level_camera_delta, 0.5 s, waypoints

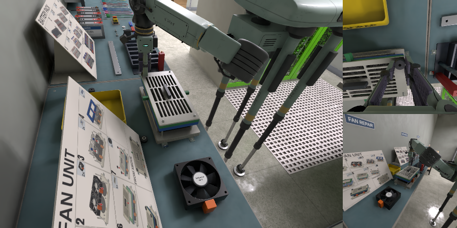R -71 397 652, 1 100 0, -21 0 98, 23. Base. Camera 513, 7 70 71, 100 -9 0

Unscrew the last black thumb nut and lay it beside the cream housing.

R497500501499360500495 B500500500
